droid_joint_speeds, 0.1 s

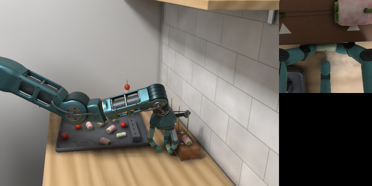R joints 14 54 54 39 -88 112, 676 -73 21, 8 0 -100, -53 -85 -4, 34, tips 0 -28 152, 25 14 153, -17 10 150. Torso joints 603. Base. Camera 355 -980 587, 22 91 -35, 97 -24 1

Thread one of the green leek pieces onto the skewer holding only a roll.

[0.02, -0.11, 0.48, 0.01, -0.30, 0.21, 0.87, 0.000, 0.000, 0.000, 0.000, 0.000, 0.000, 0.000, 0.000, 0.000, 0.000, 0.000, 0.000, 0.00]
